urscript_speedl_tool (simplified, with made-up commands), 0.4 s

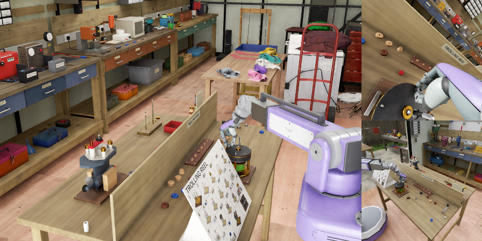R 227 763 1675, 16 99 -3, -79 15 59, 12, tips 15 35 121, 24 61 123, 6 63 122, -9 31 77, -18 32 69. Base. Camera 907, 0 36 93, 100 0 0

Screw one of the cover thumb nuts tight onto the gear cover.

speedl(in_tool([0.003, 0.002, 0.001, -0.02, 0.00, 1.98]), a=5)
rq_move(255)
set_thumb([0.000, 0.003, -0.003])
set_index([0.000, -0.008, -0.003])
set_middle([-0.002, -0.006, -0.002])
set_ring([0.000, -0.002, -0.007])
set_little([0.003, -0.003, -0.011])
set_base([0.000, 0.000, 0.000])
